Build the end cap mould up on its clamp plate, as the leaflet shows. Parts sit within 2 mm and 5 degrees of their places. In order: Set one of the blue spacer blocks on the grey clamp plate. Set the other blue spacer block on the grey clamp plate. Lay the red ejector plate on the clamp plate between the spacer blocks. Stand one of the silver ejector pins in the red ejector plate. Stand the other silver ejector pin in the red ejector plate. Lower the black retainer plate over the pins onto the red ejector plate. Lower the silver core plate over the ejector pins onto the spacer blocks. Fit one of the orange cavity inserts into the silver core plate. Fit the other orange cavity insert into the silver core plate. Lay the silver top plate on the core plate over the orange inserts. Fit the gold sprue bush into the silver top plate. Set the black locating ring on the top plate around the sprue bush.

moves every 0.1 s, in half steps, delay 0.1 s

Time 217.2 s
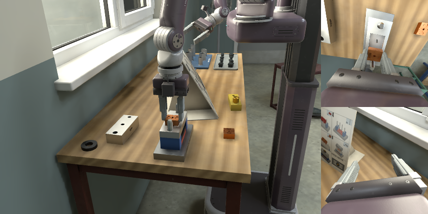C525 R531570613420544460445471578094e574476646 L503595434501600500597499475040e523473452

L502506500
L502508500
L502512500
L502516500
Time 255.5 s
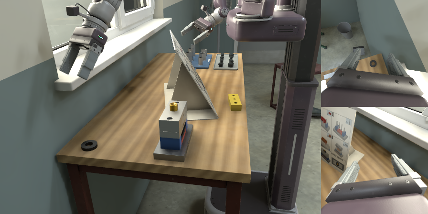C525 R530571614420544459445471578094e574476647 L436556431458577452424500565078e512468476

L515522496500506500500
L526550492500512500500
L529576497500518500500
L519592507500524500500
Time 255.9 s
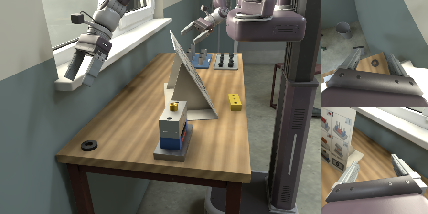C525 R530571614420544459445471578094e574476647 L439563430456577454428500569078e512469475

L506604511500528500500
L496610512500526502500
L488610514500516502500
L483604516
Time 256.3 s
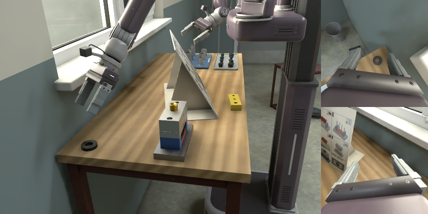C525 R531570614420544459445471578094e574476647 L440582432449577462440500580078e513486472

L479594519
L478580521
L480562521
L485544518
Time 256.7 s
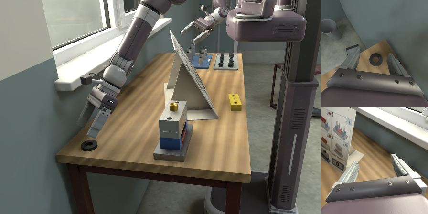C525 R530571614420544459445471578094e574476647 L436604436448577464442500582078e510506473

L490522513
L497508506
L500498500
hold
